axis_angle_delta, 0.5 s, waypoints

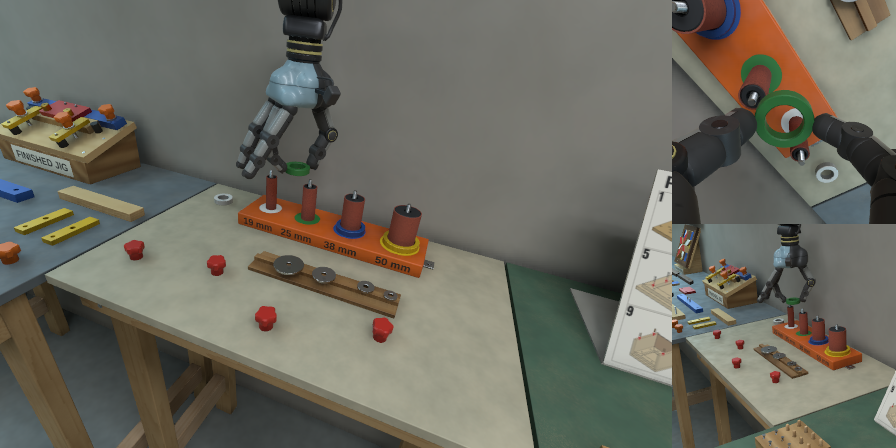R 669 -263 164, 0 0 -100, -62 78 0, 43, tips 0 -34 175, 30 108 170, 0 33 178, -30 98 175. Camera 49 -370 384, 87 2 -49, 9 -99 12

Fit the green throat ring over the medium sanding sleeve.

position: 1.6 -2.6 -0.7; rotation: -0.33 -0.01 0.94 1.3; gripper: 2.9; thumb: 0.0 0.7 -0.2; index: 0.0 0.0 0.0; middle: 0.0 -1.0 -0.3; ring: 0.0 0.1 0.0
